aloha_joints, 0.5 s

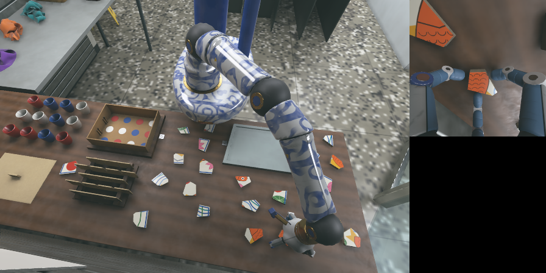R joints -41 78 -16 43 18 61 -89, 580 366 5, 1 0 -100, -46 89 -1, 52, tips 0 -34 135, 29 17 134, -29 17 135. Torso joints 588. Base. Camera 684 108 753, -52 -8 -85, -15 99 0
[-0.717, 1.364, -0.287, 0.745, 0.315, 1.059, -1.551, 0.36, 0.000, -0.034, 0.135, 0.029, 0.017, 0.134, -0.029, 0.017, 0.135, 0.588, 0.000, 0.000, 0.000]

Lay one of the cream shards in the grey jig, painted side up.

[-0.719, 1.362, -0.287, 0.750, 0.315, 1.057, -1.551, 0.26, 0.000, -0.026, 0.133, 0.024, 0.014, 0.133, -0.024, 0.014, 0.133, 0.588, 0.000, 0.000, 0.000]
